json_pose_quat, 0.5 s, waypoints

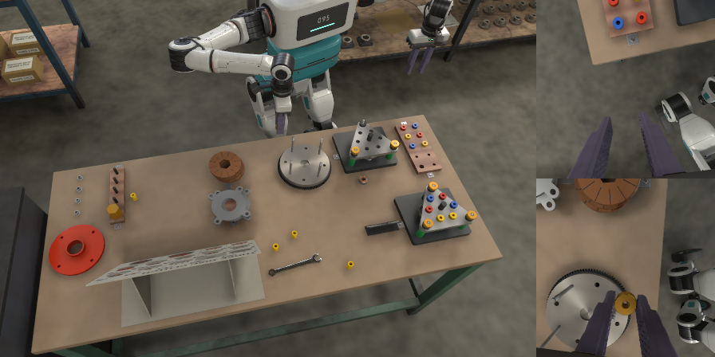R 375 -285 157, 0 -1 -100, -93 36 0, 29. L 360 300 163, 0 0 -100, -33 -95 0, 37. Base. Camera 1119 -705 1157, -48 24 -84, 45 89 0
{"right": {"position": [0.375, -0.285, 0.157], "rotation": [0.004, 0.564, -0.826, 0.003], "gripper": 0.029}, "left": {"position": [0.360, 0.300, 0.163], "rotation": [0.000, 0.986, -0.165, 0.002], "gripper": 0.037}, "base": [0.000, 0.000, 0.000]}

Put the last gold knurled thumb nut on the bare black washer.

{"right": {"position": [0.415, -0.118, 0.157], "rotation": [0.002, 0.779, -0.627, -0.001], "gripper": 0.000}, "left": {"rotation": [0.001, 0.986, -0.165, 0.002]}}
